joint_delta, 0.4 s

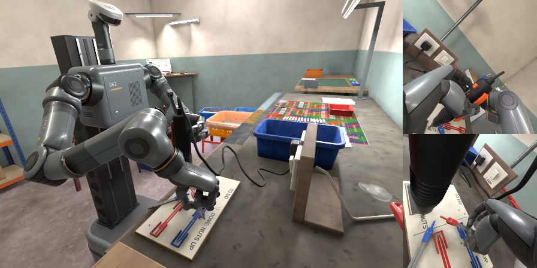R joints 29 46 -6 95 60 -81 -14, 635 -328 32, -1 -1 -100, 84 54 -2, 0, tips 18 34 108, 24 53 110, 6 45 63, -13 39 58. L joints 40 10 -56 96 -23 -31 147, 551 -246 179, 14 -99 -4, -99 -14 -2, 40, tips 17 -17 124, 26 -74 125, 6 -74 125, -13 -38 59. Torso joints 501. Base. Camera 816 -664 370, -42 83 -37, 90 43 -5

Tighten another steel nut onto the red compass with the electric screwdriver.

R500500500501500500500501t502509496i499492495m500500500r500501500 L494497500497493505500485t503481497i499509499m500509498r500499500 B500500500
